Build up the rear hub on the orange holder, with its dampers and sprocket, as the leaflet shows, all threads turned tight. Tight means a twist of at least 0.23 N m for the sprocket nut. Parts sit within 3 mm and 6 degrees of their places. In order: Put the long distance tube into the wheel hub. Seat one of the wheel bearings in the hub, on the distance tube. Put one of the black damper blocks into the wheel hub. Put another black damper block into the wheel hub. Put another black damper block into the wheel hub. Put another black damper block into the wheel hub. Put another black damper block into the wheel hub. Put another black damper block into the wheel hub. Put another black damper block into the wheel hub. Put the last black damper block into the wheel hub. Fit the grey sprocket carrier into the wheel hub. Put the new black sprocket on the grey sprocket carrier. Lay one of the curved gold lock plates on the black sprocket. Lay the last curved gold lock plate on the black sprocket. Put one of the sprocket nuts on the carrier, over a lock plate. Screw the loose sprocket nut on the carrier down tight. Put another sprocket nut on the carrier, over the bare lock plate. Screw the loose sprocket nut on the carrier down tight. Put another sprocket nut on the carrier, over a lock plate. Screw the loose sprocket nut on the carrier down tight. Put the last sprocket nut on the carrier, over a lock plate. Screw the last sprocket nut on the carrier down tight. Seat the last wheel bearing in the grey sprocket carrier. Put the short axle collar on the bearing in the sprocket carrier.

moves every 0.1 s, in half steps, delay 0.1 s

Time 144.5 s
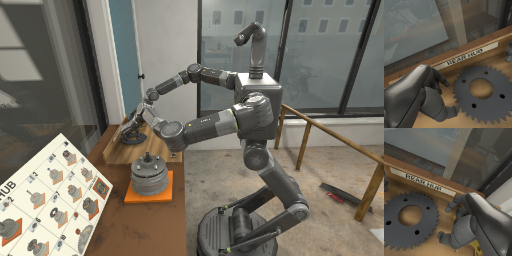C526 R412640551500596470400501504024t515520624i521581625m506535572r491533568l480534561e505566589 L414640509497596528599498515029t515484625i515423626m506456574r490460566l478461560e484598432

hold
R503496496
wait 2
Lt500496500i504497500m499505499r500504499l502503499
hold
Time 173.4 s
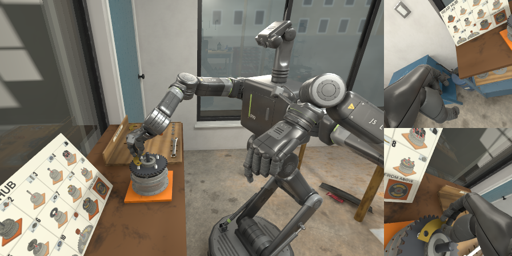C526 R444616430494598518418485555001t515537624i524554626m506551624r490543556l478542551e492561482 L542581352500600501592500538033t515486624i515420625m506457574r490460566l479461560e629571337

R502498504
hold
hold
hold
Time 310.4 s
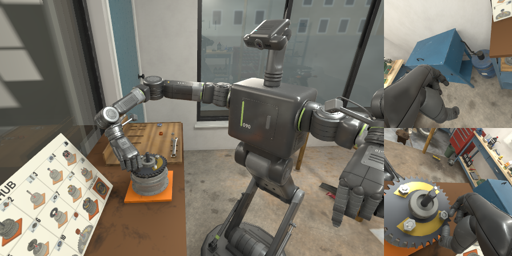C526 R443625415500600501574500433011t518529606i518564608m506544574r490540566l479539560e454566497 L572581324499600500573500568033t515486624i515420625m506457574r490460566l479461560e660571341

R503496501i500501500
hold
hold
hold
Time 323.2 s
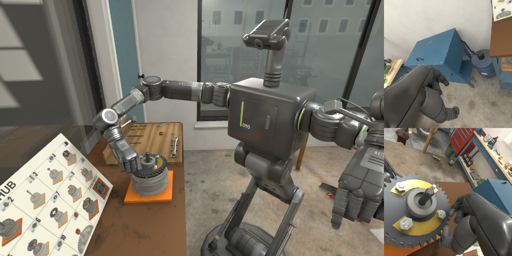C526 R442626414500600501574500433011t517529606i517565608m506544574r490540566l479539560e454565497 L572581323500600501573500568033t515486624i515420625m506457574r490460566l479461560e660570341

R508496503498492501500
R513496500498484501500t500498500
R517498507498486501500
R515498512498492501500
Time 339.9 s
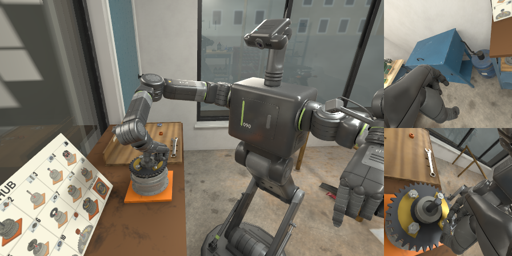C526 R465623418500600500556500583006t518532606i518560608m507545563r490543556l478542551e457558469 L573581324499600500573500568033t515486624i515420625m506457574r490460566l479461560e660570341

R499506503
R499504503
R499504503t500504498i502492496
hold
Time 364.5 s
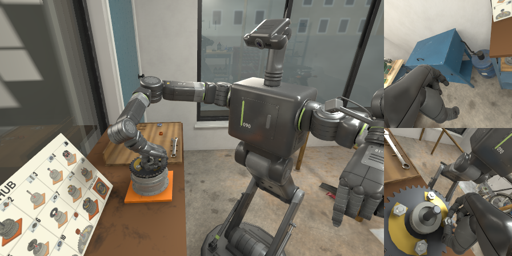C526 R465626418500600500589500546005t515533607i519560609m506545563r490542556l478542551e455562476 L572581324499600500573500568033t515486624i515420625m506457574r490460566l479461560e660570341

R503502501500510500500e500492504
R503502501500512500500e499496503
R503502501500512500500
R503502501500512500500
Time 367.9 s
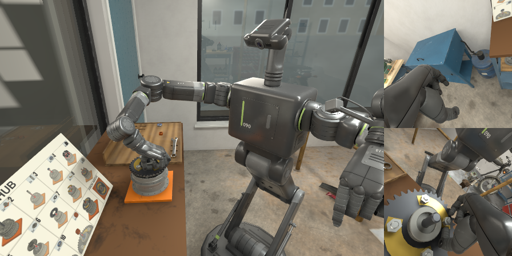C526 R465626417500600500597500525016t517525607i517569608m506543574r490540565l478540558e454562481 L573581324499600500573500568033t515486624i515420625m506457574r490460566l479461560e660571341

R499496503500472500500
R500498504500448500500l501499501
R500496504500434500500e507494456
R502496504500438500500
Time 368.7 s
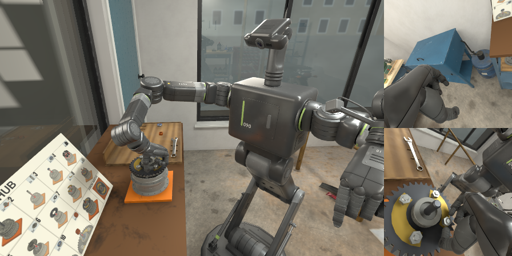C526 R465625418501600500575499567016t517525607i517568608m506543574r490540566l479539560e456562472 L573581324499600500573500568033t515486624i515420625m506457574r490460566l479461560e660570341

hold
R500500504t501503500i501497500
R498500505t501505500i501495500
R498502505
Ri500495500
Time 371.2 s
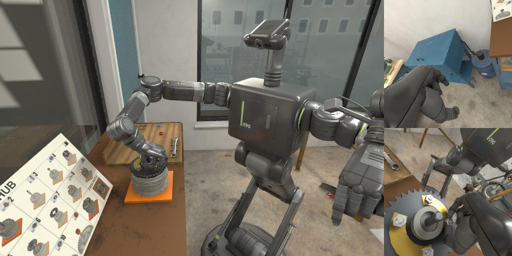C526 R464626419501600500595500532005t512533607i519560609m507545563r490542556l478541551e454563480 L572581324499600500573500568033t515486624i515420625m506457574r490460566l479461560e660571341

R504502496500512500500
R504502496498512501500
hold
Rt512528480
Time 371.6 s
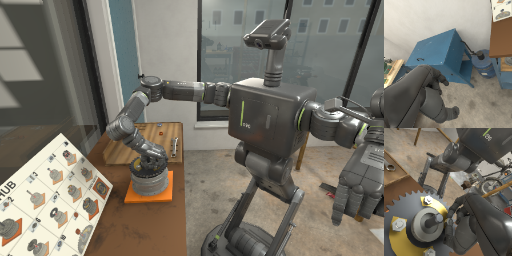C526 R464626419500600500597500526005t511533607i519560609m507545563r490543556l478542551e454563481 L572581324499600500573500568033t515486624i515420625m506457574r490460566l479461560e660571341

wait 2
R502498499500500500500
hold
Rt513528479
hold
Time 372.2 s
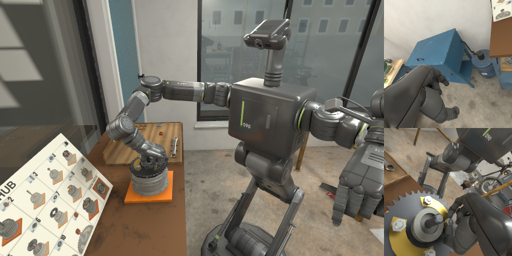C526 R464625419500600500596500527005t512533607i519560609m507545563r490543556l478542551e454563481 L573581324499600500573500568033t515486624i515420625m506457574r490460566l479461560e660571341

R501498502500500500500
hold
hold
hold
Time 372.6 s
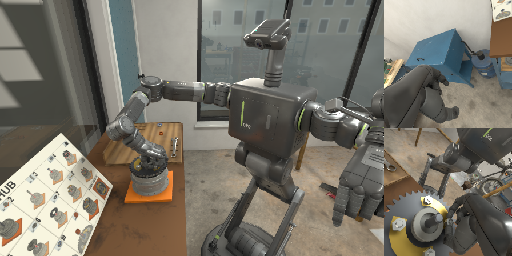C526 R464625419500600501596499528005t512533607i519560609m507545563r490543556l478542551e454563481 L573581324499600500573500568033t515486624i515420625m506457574r490460566l479461560e660571341

R501498502500500500500
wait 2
Rt513528478
Rt511524485i504477483
R502500499498506501500t505510495i501490495
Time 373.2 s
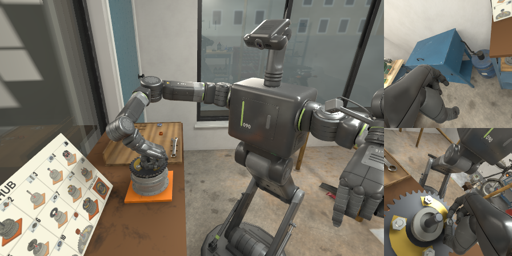C526 R464625419500600501596499529005t513533607i519560609m507545563r490543556l478542551e454563480 L572581324499600500573500568033t515486624i515420625m506457574r490460566l479461560e660571341

R504502496496510500500t499500500i500501500
Rt500499500
Rt500498500i500502500
Rt500497500i500503500
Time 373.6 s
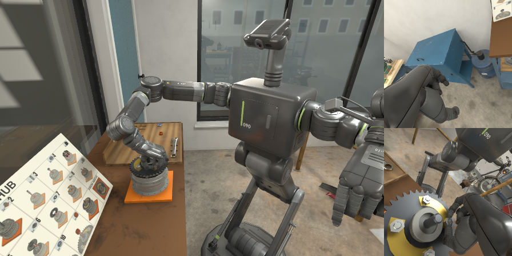C526 R465626418501600500597500525007t512531608i519561609m507545563r490543556l478542551e454563481 L572581324499600500573500568033t515486624i515420625m506457574r490460566l479461560e660571341

Rt500494501i499507500m500500501r500499501l500500501
Rt502493500i498509499m500499505r500498504l500498504
Rt504497499m500498507r500499503l500499503
Rt504500499i498504499m500499507r500498506l500499504
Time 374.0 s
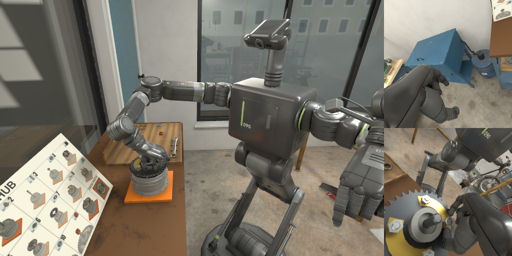C526 R465626418501600499597500525017t514524608i517570608m507543568r490542559l478541554e454563482 L573581324499600500573500568033t515486624i515420625m506457574r490460566l479461560e660571341

Rt503502499i500499500m500500506r500500504l500500503
Rr500500504l500500503
Ri501497500r500500502
Ri500498500r500500502l501500501
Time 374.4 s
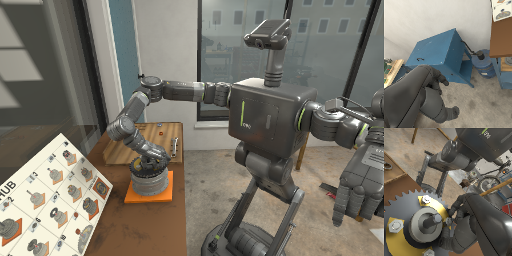C526 R465626418501600499597500525015t517526607i517569608m507543573r490541564l478541557e454563482 L573581324499600500573500568033t515486624i515420625m506457574r490460566l479461560e660571341

R501496502m500500501l501500501
R499484503r500500502
R499466503r500499501l500499501
R498438501r500499501
R501414502e505460502
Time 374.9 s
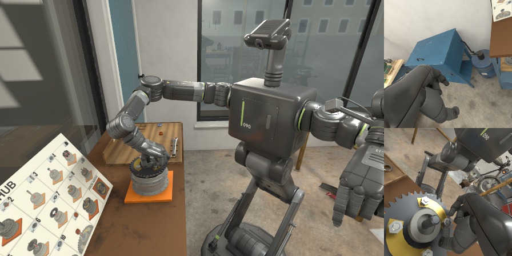C526 R465622418500600499597500525014t517526607i517567608m507543574r490540566l478540558e454561482 L573581324499600500573500568033t515486624i515420625m506457574r490460566l479461560e660571341

R501418502l501499501
R501440502
R501470502
hold
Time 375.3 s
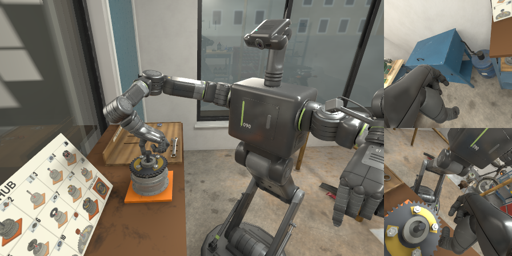C526 R465608418500600499597500525014t517526607i517567608m507543574r490540566l479539559e455555483 L573581324499600500573500568033t515486624i515420625m506457574r490460566l479461560e660571341

hold
hold
hold
Rt500498503i500503505m500500503
Rt501489512i500514514m499504520
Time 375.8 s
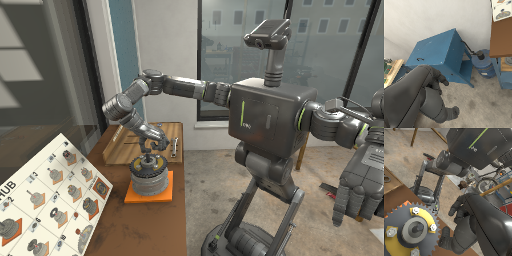C526 R465607418500600499597500525015t517526607i517568610m507543575r490540566l479539560e455555483 L573581324499600500573500568033t515486624i515420625m506457574r490460566l479461560e660571341

Rt500475517i502528516m498522540
Rt498467512i506531509m499547544
Rt499475504i505519502m500550528
Rt498487499i504508499m502537508
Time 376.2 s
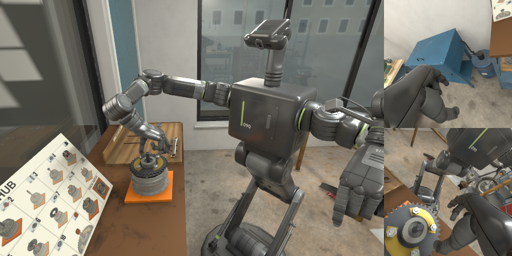C526 R465607418500600499597500525086t516493624i522602625m505585625r490540566l479539560e455555483 L573581324499600500573500568033t515486624i515420625m506457574r490460566l479461560e660571341

Rt499495499i502503499m501521500
hold
R499498503t500505501i501497501m500497500
R496498513t500512501i500489501m500488500
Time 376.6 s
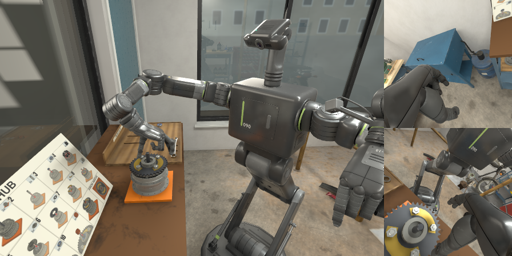C526 R465607418500600499597500525096t515490624i524604624m506604625r490540566l479539560e455555483 L573581324499600500573500568033t515486624i515420625m506457574r490460566l479461560e660571341

R491498527500502500500t500515501i500485501m500487500
R481498556500506500500t500512500i500488500m500487500
R471496584500514500500t500512500i500489500m500488500e501502582
R463496608500526500500t500504500i500498500m500496500e507508613
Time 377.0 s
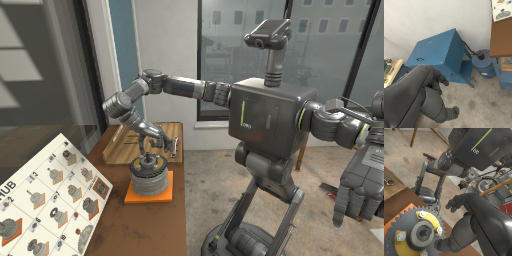C526 R461607427500600500598500521065t515507624i524587625m506586625r490540566l479539560e455556493 L573581324499600501573500568033t515486624i515420625m506457574r490460566l479461560e660571341

R462498620500538500500t501519499i499491500m500492500r500500498l500500499e517514628
R464502625500548500500t500503500i500497500m501497500r500501500l500501500e530524639
R472508626500556500500t499502500i500496500m501496500r500500501l500500501e543528639
R480512624502558499500i501498500r500500501l500500501
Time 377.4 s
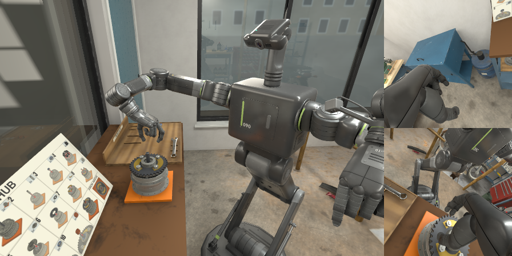C526 R454607452500600499599500490051t515515624i523581626m507581625r490540566l479539559e460560520 L573581324499600500573500568033t515486624i515420625m506457574r490460566l479461560e660571341

R487520625502558499500
R490522626502558499500
R491524625500558500500
R490524623502558499500
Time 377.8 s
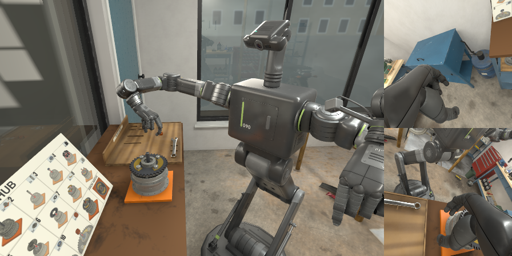C526 R452612477500600499587500451051t515514625i524580626m507580625r490540566l479539560e475572545 L573580324499600500573500568033t515486624i515420625m506457574r490460566l479461560e659572340

R490524623502558499500
R490524623502558499500
R490524623500558500500
R490524622502556499500
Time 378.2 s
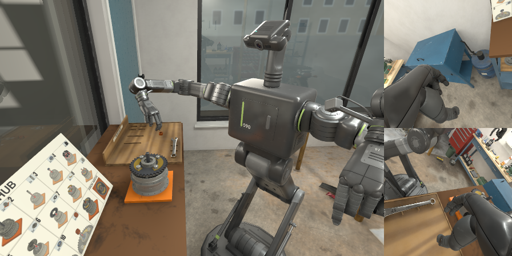C526 R450617502500600499561499420051t515514625i524579626m507580625r490540566l479539560e494582559 L573580325499600500573500568033t515486624i515420625m506457574r490460566l479461560e659572340

R489524624502558499500
R490524623503558501500
R490524622503558501500e570528519
R490524622502558499500
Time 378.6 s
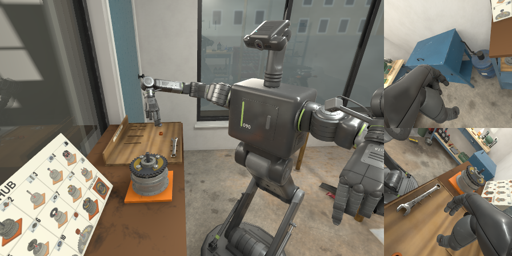C526 R448622528500600500524500403051t515514625i524579626m507580625r490540566l479539560e511588565 L573580325499600500573500568033t515486624i515420625m506457574r490460566l479461560e659571341

R489524620500558500500
R489524620503558501500
R490522622503558501500
R490522622502554499500
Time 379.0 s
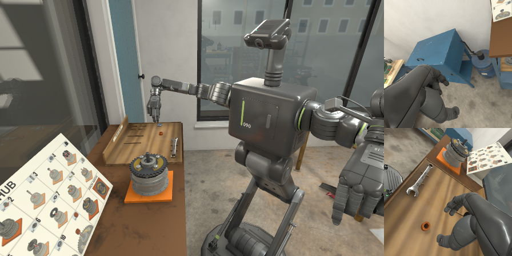C526 R446627553500600499483500401051t515514625i524579626m507580625r490540566l479539560e520590567 L573580325499600500573500568033t515486624i515420625m506457574r490460566l479461560e659571341

R489524620502548499500
R489530611503538501500
R489536595503524501500
R491538563503512501500
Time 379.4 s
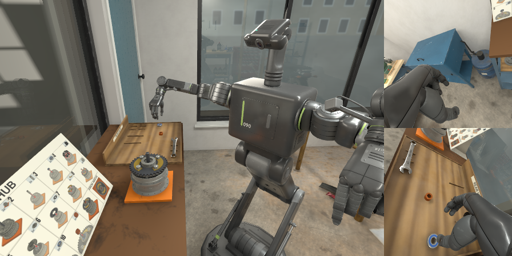C526 R444634576501600499457500410051t515514625i524579626m507580625r490540566l479539560e519590567 L573580325499600500573500568033t515486624i515420625m506457574r490460566l479461560e659571341

R494536528
R496522502501500502500
R497506495
hold
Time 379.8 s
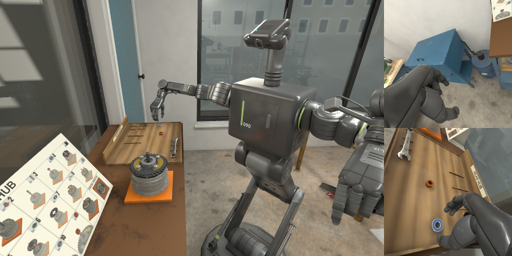C526 R443639580500600499455499411051t515514625i524579626m507580625r490540566l479539560e517591566 L573580325499600500573500568033t515486624i515420625m506457574r490460566l479461560e659571341

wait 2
R499498498
hold
R498506496
R498516492502502499500
R498532492
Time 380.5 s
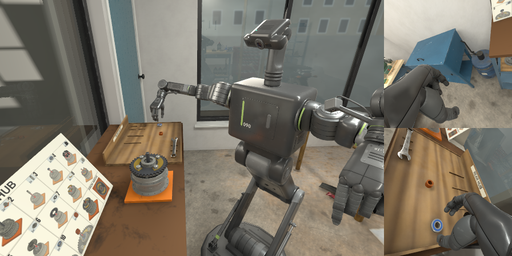C526 R443640579500600500455500411051t515514625i524579626m507580625r490540566l479539560e517592566 L573580325499600500573500568033t515486624i515420625m506457574r490460566l479461560e659571341

R500548496
R499546498
R499534498
R499518498
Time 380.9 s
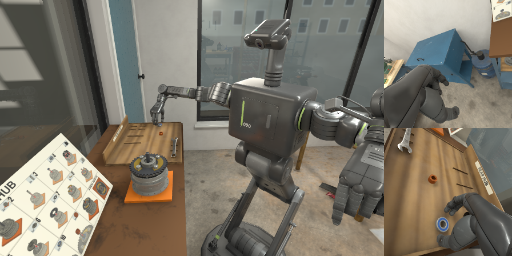C526 R443649579501600500454500411051t515514625i524579626m507580625r490540566l479539560e516595565 L573580325499600500573500568033t515486624i515420625m506457574r490460566l479461560e659571341

hold
hold
Rt501500500
hold
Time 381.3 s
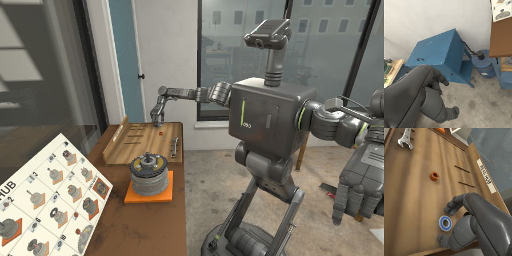C526 R443650579500600500454500411051t515514625i524579625m507580625r490540566l479539560e516596565 L573580324499600500573500568033t515486624i515420625m506457574r490460566l479461560e659571341

Rt501505500i500495500m500496500
hold
Ri500495500m500495500
Rt500505500i500494500m500495500
Ri500494500
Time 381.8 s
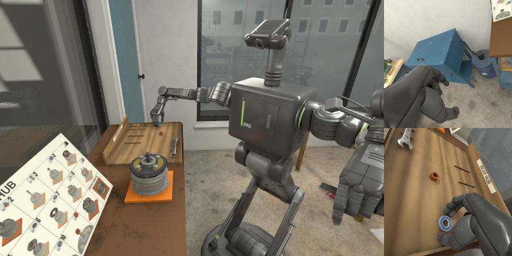C526 R443650579500600500454500411043t515518625i524575626m507575625r490540566l479539560e516596565 L573580324499600500573500568033t515486624i515420625m506457574r490460566l479461560e659571341

Rt500505500i500494500m500496501
Rt500505500i500494500m500496501
Rt500505500i500494500m500495500
Rt500506500i499494500m500494500
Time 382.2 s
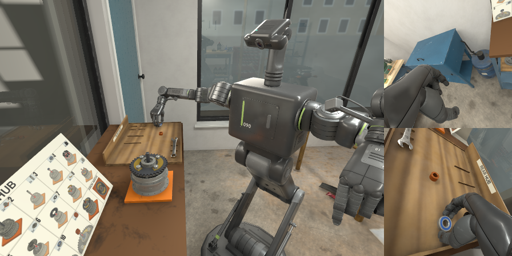C526 R443650579500600500454500411032t515522625i524568626m507569626r490540566l479539560e516596565 L573580324499600500573500568033t515486624i515420625m506457574r490460566l479461560e659571341

Rt500501500i499499500m500494500
Rt500507499i499496499m499498499r500500499l500500499
Rt501514497i499493498m499495498r500500497l500500498
Rt502521494i499490497m499493496l501500497
Rm500492497r500500497
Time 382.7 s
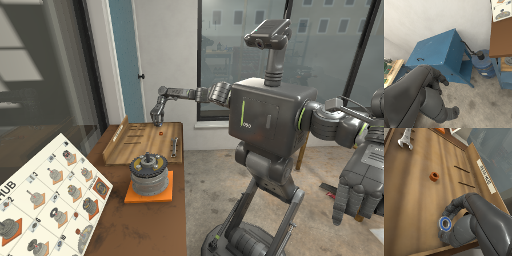C526 R443650579500600500454500411029t515523625i524566626m506567626r490540565l478539558e516596565 L573580324499600500573500568033t515486624i515420625m506457574r490460566l479461560e659571341

R499494498i499489497m500491497r500500497l501501497
R499480498t501519495r500500497
R500458491t501517496i499490498m500491497r500500497l500500498
R503432470501498502500t501514497i498492498m500493498r500500497l500500498
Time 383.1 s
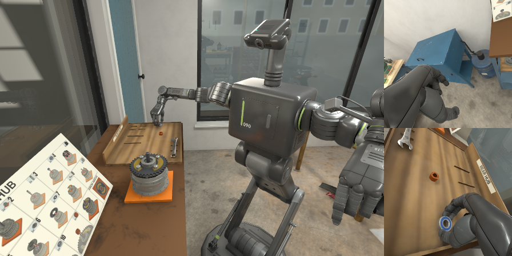C526 R443648579500600500454500411028t515524624i524566626m506567625r490540561l479540555e517594565 L573580325499600500573500568033t515486624i515420625m506457574r490460566l479461560e659571341

R505420439501496502500l500500498
R508430404500494500500r500501497l500501498
R509450379499490498500t502516496m499492497l500501498
R508464369499488498500t502518496i499490498e524514499
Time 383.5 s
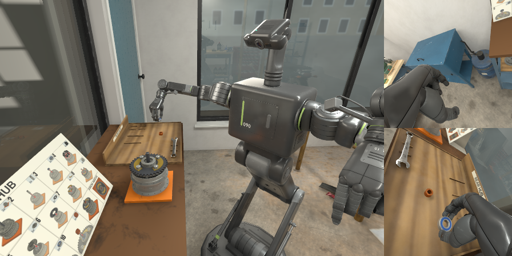C526 R444635566500600501457501410028t514524625i524566626m506567626r490541558l479540552e525592567 L573580325499600500573500568033t515486624i515420625m506457574r490460566l479461560e659571341

R509468366500486500500t502520495i499490497m500491497r499501499l500501499e515510499
R510468368498486501500e506506499
R510466365497484499500r500501499e493500499
R509466366497484499500r500502499
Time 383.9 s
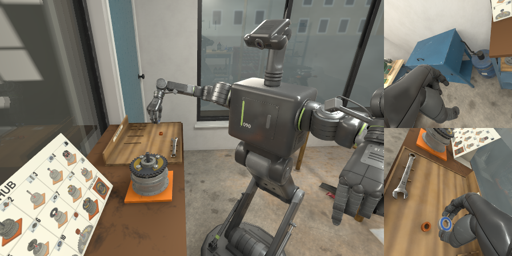C526 R447628539500600501466501406028t514524625i524566626m507567626r490542556l478542551e526594567 L573580324499600500573500568033t515486624i515420625m506457574r490460566l479461560e659571341

R509468366500484500500
R508468369500484500500
R510468368498484501500e447484493
R509468366497486499500e436486488
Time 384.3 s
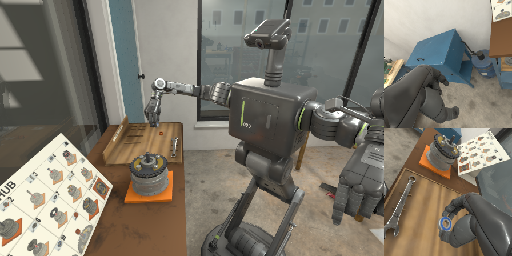C526 R449622513500600501476501403028t514524625i524566626m507567626r490543556l478542551e517590567 L573580324499600500573500568033t515486624i515420625m506457574r490460566l479461560e659571341

R509468366497486499500e427480483
R508466369498486501500e419472478
R509466370498486501500e414466472
R508466369498484501500e404456461
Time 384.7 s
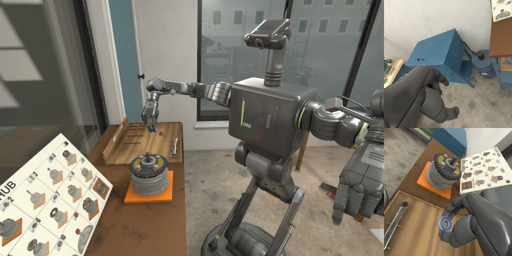C526 R451616487499600501486501401028t514524625i524566626m507567626r490543556l478542551e502585562 L573580324499600500573500568033t515486624i515420625m506457574r490460566l479461560e660571341

R509468366500484500500e400452452
R510470369500486500500
R510470368498486501500
R508476369497486499500t504519495
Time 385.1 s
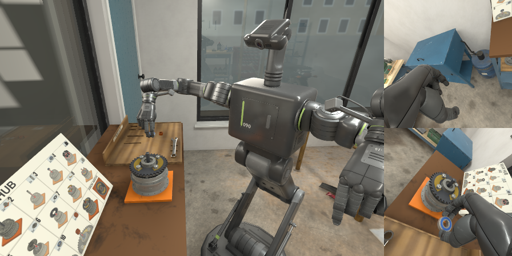C526 R453610464499600501496501400028t514524625i524566626m507567626r490543556l478542551e486577554 L573580324499600500573500568033t515486624i515420625m506457574r490460566l479461560e659571341

R507482367497488499500
R508490373498490501500
R506496392
R504498424498498501500
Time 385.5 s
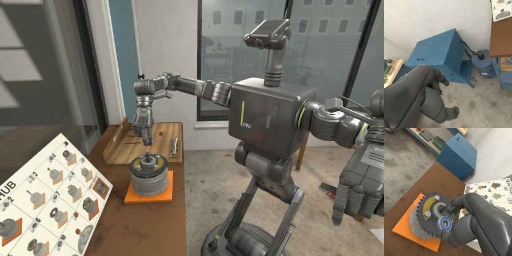C526 R455607435500600501505501400028t516524625i524566626m507567625r490543556l478542551e466564532 L573581324499600500573500568033t515486624i515420625m506457574r490460566l479461560e660571341

R501498457
R498498483t501518496m499492497
R498498496t501514497i499492498m499494498
hold
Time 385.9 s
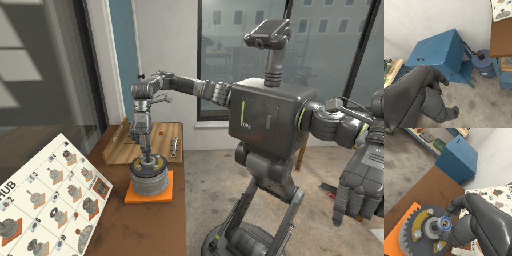C526 R456607426500600500505500400028t516524625i524566626m506567625r490543556l478542551e463563527 L573581324499600500573500568033t515486624i515420625m506457574r490460566l479461560e660571341

hold
hold
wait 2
R497500499
hold
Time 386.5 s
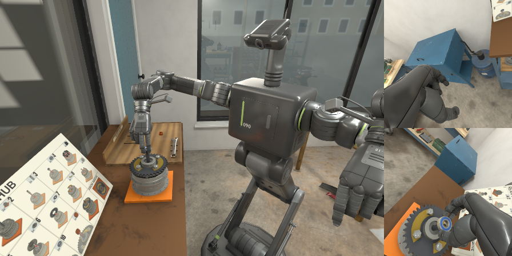C526 R456607426499600500505500400028t515524625i525566626m506567626r490543556l478542551e463563527 L573581324499600500573500568033t515486624i515420625m506457574r490460566l479461560e660571341

hold
hold
R500508500e501494497
R500522500
R500536500
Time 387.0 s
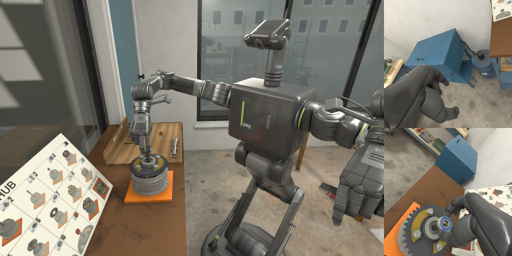C526 R456609426499600500505500400028t515524625i525566626m506567626r490543556l478542551e463562527 L573581324499600500573500568033t515486624i515420625m506457574r490460566l479461560e659571341

R501546502t500515497
R500544500t500516496m500493497
R500532500t500515497m500494498
R500516500
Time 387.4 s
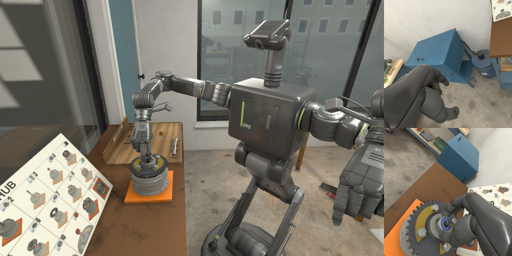C526 R456617426500600500505500400028t515524625i524565626m506567625r490543556l478542551e463565527 L573581324499600500573500568033t515486624i515420625m506457574r490460566l479461560e659571341

hold
hold
hold
Rt501507499i499496499m500497499
Rt501500500i500499500m500499500
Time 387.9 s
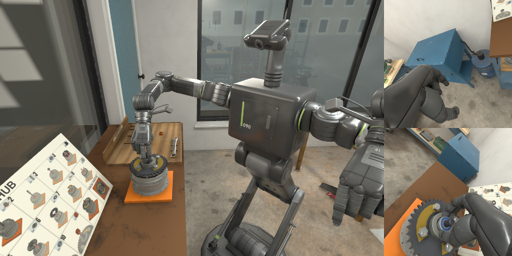C526 R456618426499600500505500400028t514524625i524565626m506567626r490543556l478542551e463565527 L573581324499600500573500568033t515486624i515420625m506457574r490460566l479461560e659571341

Rt500499500i500501500m500501500
Rt500499500i500502500m500502500
Rt500499500i500503500m500503500
Rt500498500i500503500m500503500
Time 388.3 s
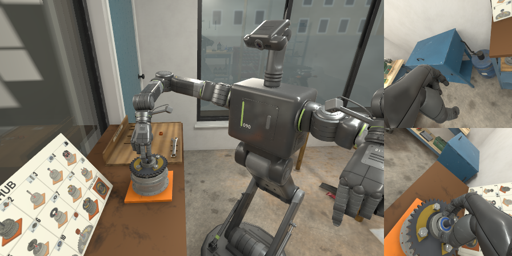C526 R456618426499600500505500400032t514521625i524567626m506569626r490543556l478542551e463565527 L573581324499600500573500568033t515486624i515420625m506457574r490460566l479461560e659571341

Rt500494500i500509500m500507500r500498504l501498502
Rt500496500r500499503l501497503
Rr500498507l500498505
Rt501500499
